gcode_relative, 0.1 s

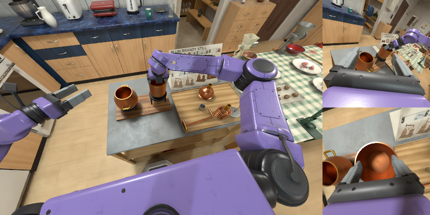R 588 -105 995, 44 -3 -90, -7 -100 0, 85. L 463 229 1129, 69 -69 -19, -65 -72 24, 94. Base. Camera 118 -16 1448, 52 -12 -84, -23 -97 0

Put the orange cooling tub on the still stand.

T1 G91 G1 X0.0 Y0.0 Z0.0 A0.0 B0.0 C0.0 S93.5
